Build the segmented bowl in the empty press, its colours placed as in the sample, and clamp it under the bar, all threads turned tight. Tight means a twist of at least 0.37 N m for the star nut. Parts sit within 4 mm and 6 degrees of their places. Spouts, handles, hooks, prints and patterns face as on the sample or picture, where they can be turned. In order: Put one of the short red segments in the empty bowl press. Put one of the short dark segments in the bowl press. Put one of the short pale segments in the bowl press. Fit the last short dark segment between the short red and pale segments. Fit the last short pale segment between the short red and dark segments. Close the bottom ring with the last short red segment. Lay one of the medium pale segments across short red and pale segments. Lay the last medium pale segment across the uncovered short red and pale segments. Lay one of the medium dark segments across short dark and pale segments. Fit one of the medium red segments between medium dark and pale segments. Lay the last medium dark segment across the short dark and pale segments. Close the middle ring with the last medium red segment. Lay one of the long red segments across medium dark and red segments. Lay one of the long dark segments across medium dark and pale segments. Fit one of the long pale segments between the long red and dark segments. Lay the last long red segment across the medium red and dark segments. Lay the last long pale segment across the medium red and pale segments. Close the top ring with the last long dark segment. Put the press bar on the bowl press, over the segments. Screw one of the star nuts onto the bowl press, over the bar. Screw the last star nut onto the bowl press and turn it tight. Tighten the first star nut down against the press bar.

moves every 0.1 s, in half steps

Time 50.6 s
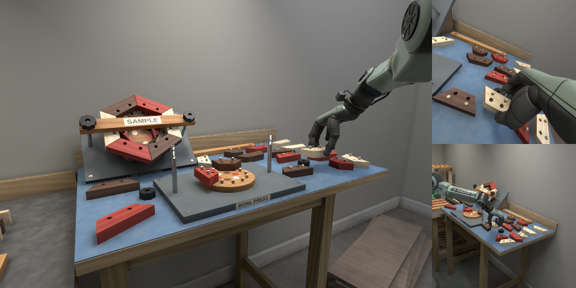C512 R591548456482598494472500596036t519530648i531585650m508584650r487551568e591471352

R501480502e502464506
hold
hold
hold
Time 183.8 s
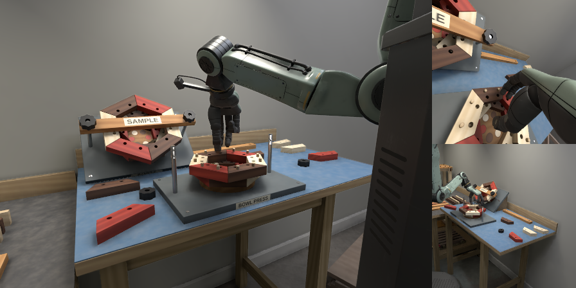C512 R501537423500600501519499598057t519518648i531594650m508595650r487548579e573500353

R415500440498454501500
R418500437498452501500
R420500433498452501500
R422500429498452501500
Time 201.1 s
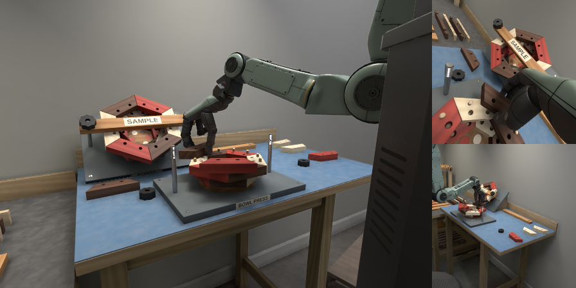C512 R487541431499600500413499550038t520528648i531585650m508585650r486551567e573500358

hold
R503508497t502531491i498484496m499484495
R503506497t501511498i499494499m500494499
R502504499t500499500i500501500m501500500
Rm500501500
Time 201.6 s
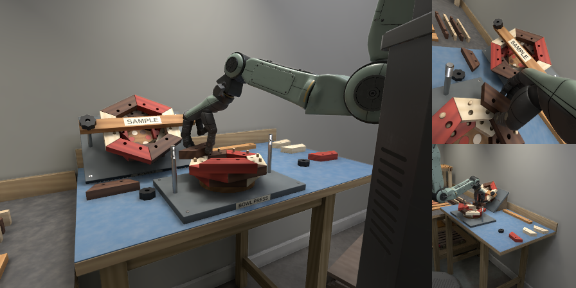C512 R487541431499600500413499550040t520526649i530586650m508586650r486551567e573500358

R503502497
Rt500499500i500501500m499500500
R502498499t500497500i500502500m500502500
R500492500t500492500i500506500m500506500r500499503
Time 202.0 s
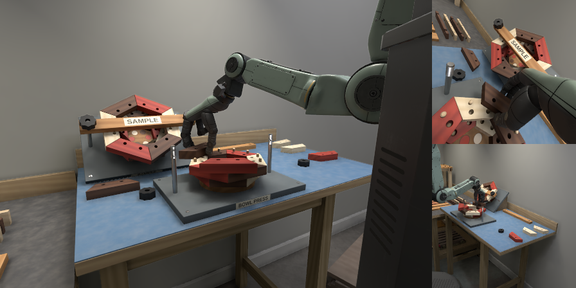C512 R487541430499600499413499549044t520525649i531588650m508588650r486551567e574500357

R504474505t500492500i500510500m500509499r500499506
R509456511500502500500t500495500i500506500m500507499r501499506
R521458526502504499500i500502500m500502500r501499507
R534468545503504500500i500498500m500499500r500499506
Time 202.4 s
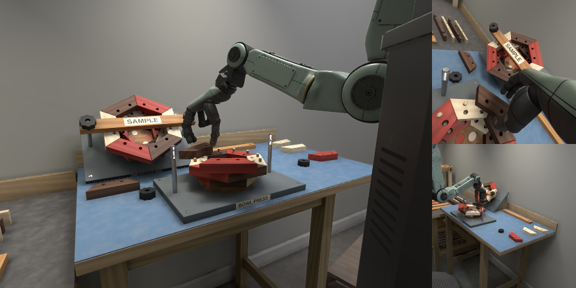C512 R490534433499600500414499551059t519518649i531596650m508596650r487550574e573500359

R548476562503504500500m500498500r500499505
R558480574504506499500r500499503
R561484579504506499500i500499500
R563484578504506499500
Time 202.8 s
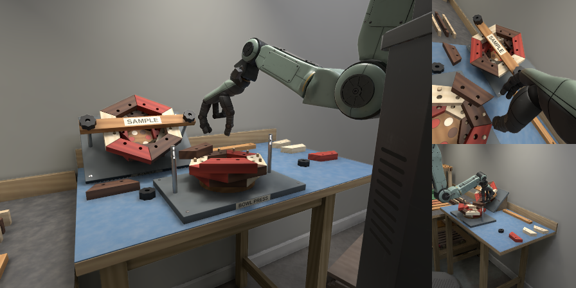C512 R502529449499600503416497554058t519518649i531595650m508594650r487548579e572499365

R563482578504506499500
R563482581506508498500t500501500
R561482579505508496500
R563482578505506496500
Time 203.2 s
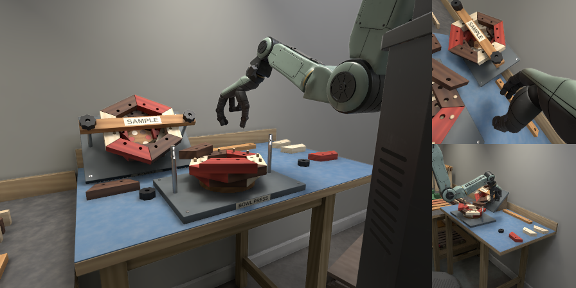C512 R516525467500600506419496558057t519518649i531594650m508594650r487548579e572497374

R563482578504506499500
R561482579504506499500
R561482579506508498500
R563482578506508498500
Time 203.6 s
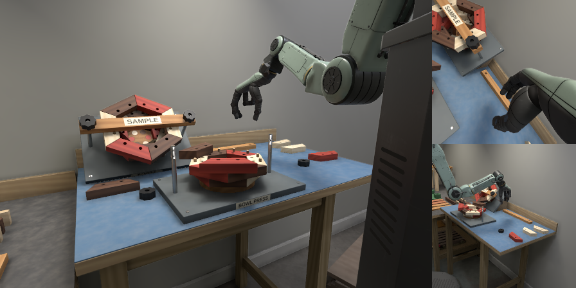C512 R530521485501600509422495562057t520518649i531594650m508594650r487548579e574493385

R563482578506506498500
R561482579504506499500
R561482579504508499500
R563482578506508498500
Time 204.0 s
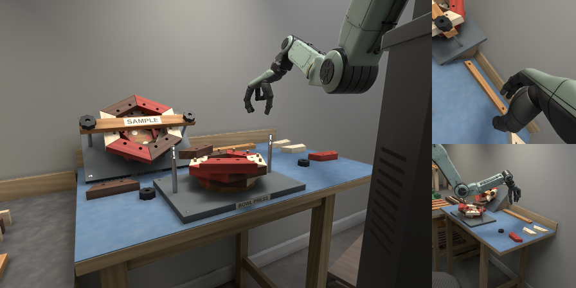C512 R544517503502599512425494566057t520518649i531594650m508594650r487548579e577487398

R563482578506506498500
R561480579506506498500
R561480579506506498500
R562482576506508498500
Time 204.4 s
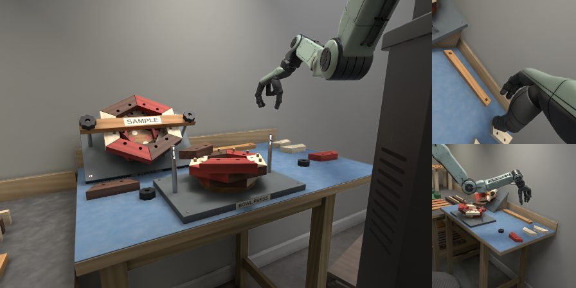C512 R558513521504599515428492569057t520518649i531594650m508594650r487548579e582479411

R563482578506508498500
R563482578506506498500
R558482574504506499500
R554484570504506499500
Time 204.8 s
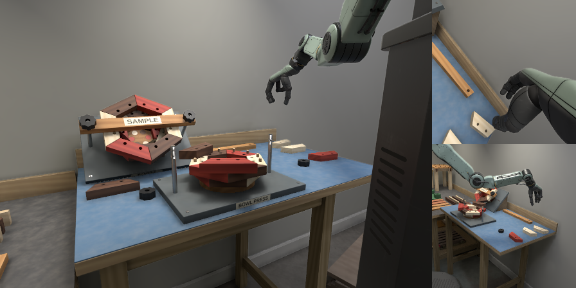C512 R572509538505598517432491572057t520518649i531594650m508594650r487548579e587466424

R548486562506506498500
R540488553
R529490539503504497500
R523492528
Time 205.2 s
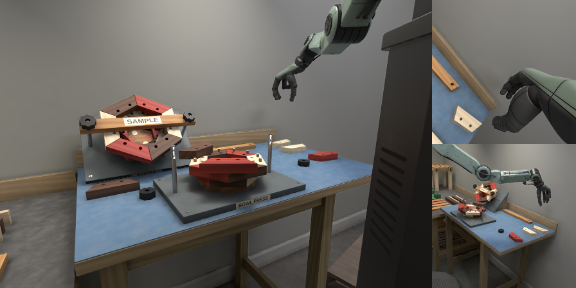C512 R582506550507598519434490575057t520518649i531594650m508594650r487548579e592453434

R511496514
hold
hold
hold
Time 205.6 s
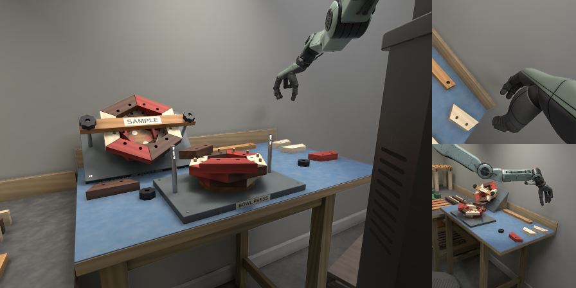C512 R583506552508598520434490575057t520518649i531594650m508594650r487548579e592450436

hold
R500504500
R500512500e499514498
R500522500e499526498
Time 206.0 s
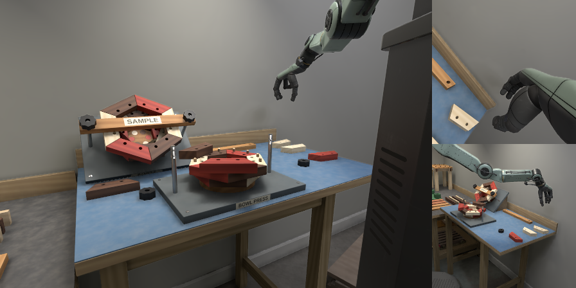C512 R583507552508598520434490575057t520518649i531594650m508594650r487548579e592451436

R500534500e499536498
R498540501e499542498
R500550500e499546498
R500554500e500544500
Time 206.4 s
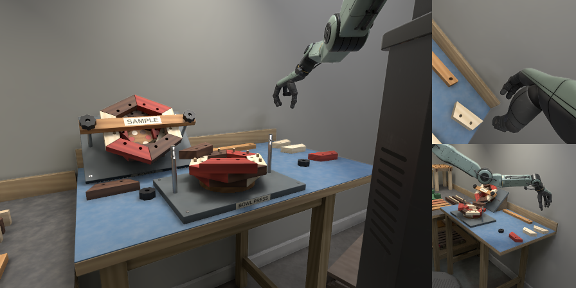C512 R583517552508598520434490575057t520518649i531594650m508594650r487548579e592460436

R500552500e500544500
R500544500e499544498
R500540500e499544498
R500542500e499544498
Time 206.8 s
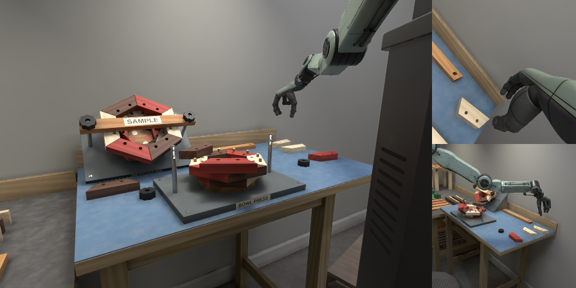C512 R583527552508598520434490575057t520518649i531594650m508594650r487548579e592470436

R500544500e499544498
R500542500e499544498
R500542500e499544498
R500544500e500544500
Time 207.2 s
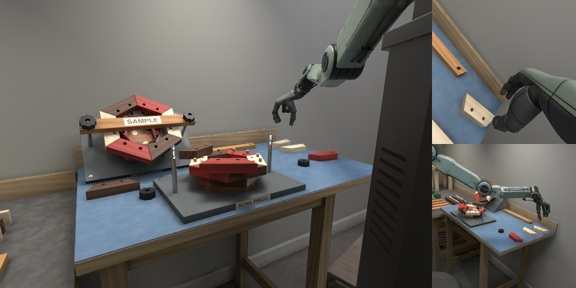C512 R583537552508598520434490575057t520518649i531594650m508594650r487548579e592480436

R500544500e500544500
R500542500e499544498
R500542500e499544498
R500538500e499544498
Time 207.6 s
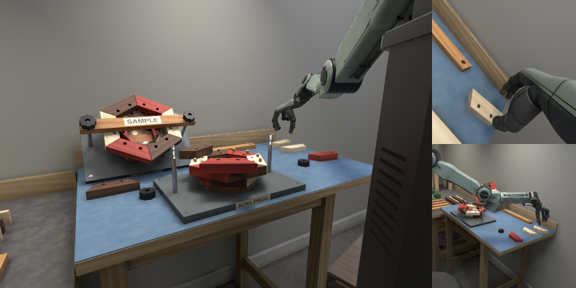C512 R583547552508598520434490575057t520518649i531594650m508594650r487548579e592490436

R500530500e499544498
R500520500e497530497
hold
hold
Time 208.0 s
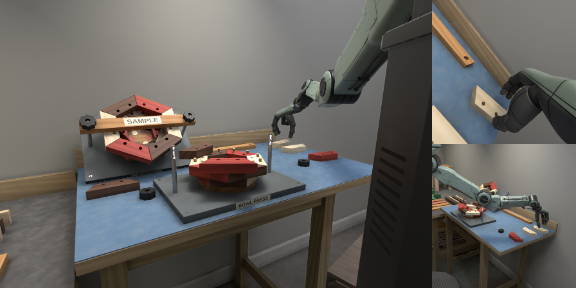C512 R583552552508598520434490575057t520518649i531594650m508594650r487548579e592496435

R500516500
R500534500
R500542500
R500540500
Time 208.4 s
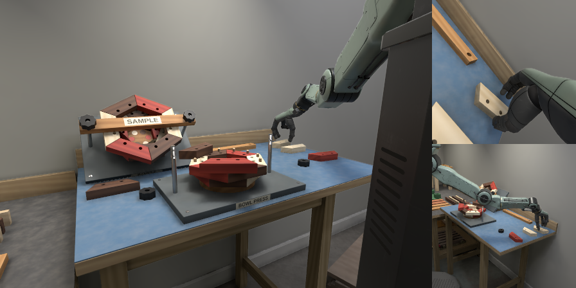C512 R583558552508598520434490575057t520518649i531594650m508594650r487548579e592495436

R500530500
R502518499
hold
R500504500
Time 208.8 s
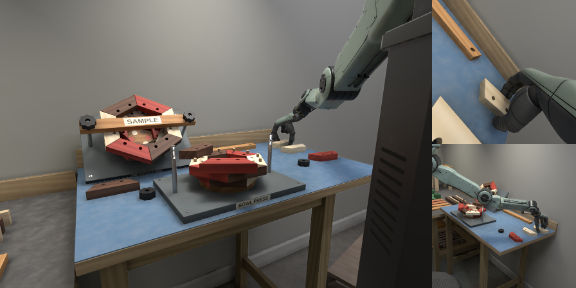C512 R583562552508598520434490575057t520518649i531594650m508594650r487548579e593494437

hold
hold
hold
Rt500503500i500496500m500497500
Rt500505500i500495500m500495500
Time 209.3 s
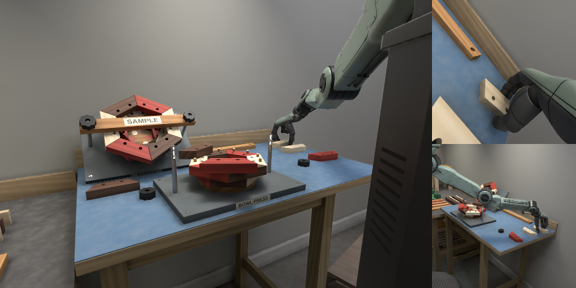C512 R583562552508598520434490575054t520520649i531592650m508593650r487548579e593493437

Ri500495500
Rt500504500i500495500m500495500
Rt500504500i500495500m500496500
Ri500495500m500496500
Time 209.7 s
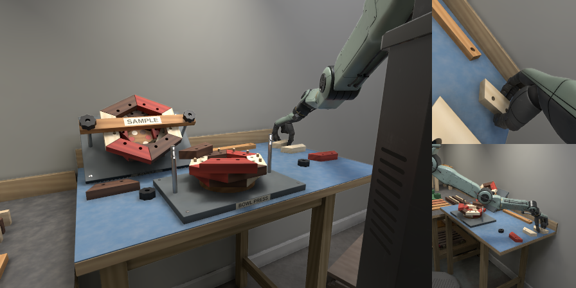C512 R583562552508598520434490575043t520524649i531586650m508587650r487548579e593493437

Rt500504500i500495500m500495500
Rt499500500i500499500m500501500
Rt501515497i499493498m500494498r500500499
Rt503531491i498486496m499488495r500500496
